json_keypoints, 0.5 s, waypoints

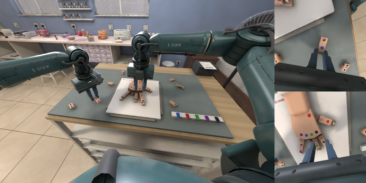R 469 -121 82, 0 1 -100, -39 -92 -1, 30. L 502 111 43, 1 0 -100, -54 84 0, 16. Base. Head -14 41. Camera 111 -19 382, 73 -18 -65, -23 -97 0
{"right": {"points": [468.4, -121.5, 202.5, 478.2, -97.7, 82.6, 458.8, -143.8, 82.3]}, "left": {"points": [501.1, 111.2, 162.6, 492.3, 126.6, 42.5, 511.9, 96.3, 42.6]}, "base": [0.0, 0.0, 0.000], "head": [-0.236, 0.714]}

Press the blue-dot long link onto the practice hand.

{"right": {"points": [521.8, -248.9, 203.9, 541.4, -231.7, 84.1, 503.2, -264.0, 83.7]}, "left": {"points": [484.0, 50.6, 197.7, 474.8, 54.0, 77.6, 494.5, 48.8, 77.7]}, "base": [-0.1, 0.0, 0.000], "head": [-0.235, 0.713]}
